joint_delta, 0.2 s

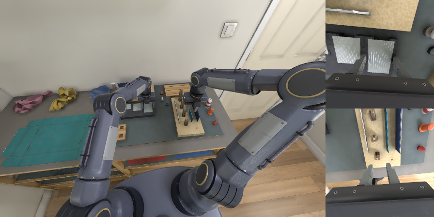R joints 33 21 36 107 -37 62 29, 423 -271 192, 0 0 -100, -13 -99 0, 32. L joints -22 79 -1 42 -19 67 24, 620 -38 47, 0 0 -100, -10 -99 0, 67. Torso joints 560. Base. Head -13 52. Camera 47 -18 746, 60 -14 -79, -22 -97 0

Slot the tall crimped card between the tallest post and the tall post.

R500501500500500500500500 L501504500498500498499490 B500500500
